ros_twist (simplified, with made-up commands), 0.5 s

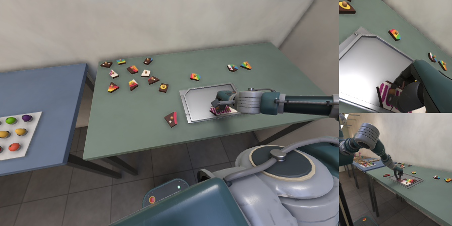R 362 -387 36, 4 1 -100, 95 -32 3, 5, tips 15 32 125, 16 58 126, 6 45 64, -10 42 57, -22 41 53. Base. Head -22 58. Camera 115 -31 572, 49 -19 -85, -38 -93 0

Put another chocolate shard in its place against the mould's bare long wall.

twist: {linear: {x: 0.018, y: 0.014, z: 0.045}, angular: {x: 0.00, y: 0.00, z: -0.03}}
gripper: {position: 0.016}
thumb: {thumb_x: 0.000, thumb_y: -0.014, thumb_z: 0.000}
index: {index_x: -0.002, index_y: 0.020, index_z: -0.002}
middle: {middle_x: 0.000, middle_y: -0.005, middle_z: 0.007}
ring: {ring_x: 0.000, ring_y: -0.002, ring_z: 0.009}
little: {little_x: 0.001, little_y: -0.004, little_z: 0.006}
cmd_vel: {linear: {x: 0.000, y: 0.000}, angular: {z: 0.000}}
head: {pan: 0.00, tilt: 0.00}
